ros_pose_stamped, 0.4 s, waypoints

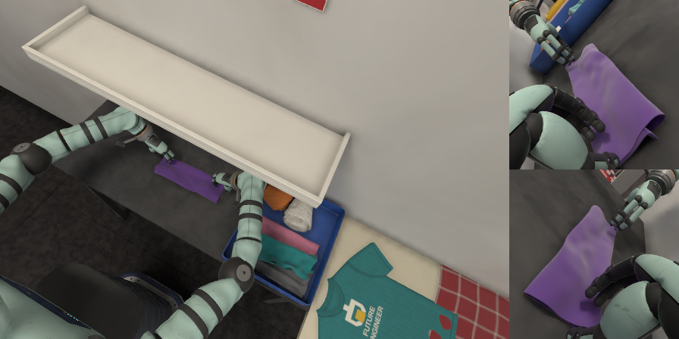R 622 -131 831, 1 7 -100, 9 99 7, 35, tips 12 16 105, 18 63 105, 4 63 105. L 617 121 830, 0 -7 -100, -8 99 -7, 24, tips 13 -21 104, 18 -58 105, 3 -58 105. Base. Camera 274 -325 1776, 45 11 -89, 45 -88 12
right_pose: {position: {x: 0.6224, y: -0.1309, z: 0.8308}, orientation: {x: 0.045, y: 0.998, z: 0.035, w: 0.001}}
right_gripper: {position: 0.0346}
right_thumb: {thumb_x: 0.0123, thumb_y: 0.0160, thumb_z: 0.1046}
right_index: {index_x: 0.0176, index_y: 0.0632, index_z: 0.1053}
right_middle: {middle_x: 0.0035, middle_y: 0.0633, middle_z: 0.1055}
left_pose: {position: {x: 0.6174, y: 0.1208, z: 0.8305}, orientation: {x: -0.043, y: 0.998, z: -0.037, w: 0.001}}
left_gripper: {position: 0.0242}
left_thumb: {thumb_x: 0.0127, thumb_y: -0.0212, thumb_z: 0.1044}
left_index: {index_x: 0.0177, index_y: -0.0578, index_z: 0.1055}
left_middle: {middle_x: 0.0029, middle_y: -0.0582, middle_z: 0.1052}
base: {forward: 0.0000, left: 0.0000, turn_left: 0.000}

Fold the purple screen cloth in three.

right_pose: {position: {x: 0.6228, y: -0.1310, z: 0.8140}, orientation: {x: 0.045, y: 0.998, z: 0.035, w: 0.001}}
right_gripper: {position: 0.0349}
right_thumb: {thumb_x: 0.0125, thumb_y: 0.0164, thumb_z: 0.1046}
right_index: {index_x: 0.0176, index_y: 0.0633, index_z: 0.1053}
right_middle: {middle_x: 0.0035, middle_y: 0.0626, middle_z: 0.1054}
left_pose: {position: {x: 0.6175, y: 0.1209, z: 0.8140}, orientation: {x: -0.043, y: 0.998, z: -0.037, w: 0.001}}
left_gripper: {position: 0.0346}
left_thumb: {thumb_x: 0.0127, thumb_y: -0.0161, thumb_z: 0.1043}
left_index: {index_x: 0.0177, index_y: -0.0624, index_z: 0.1054}
left_middle: {middle_x: 0.0039, middle_y: -0.0630, middle_z: 0.1052}
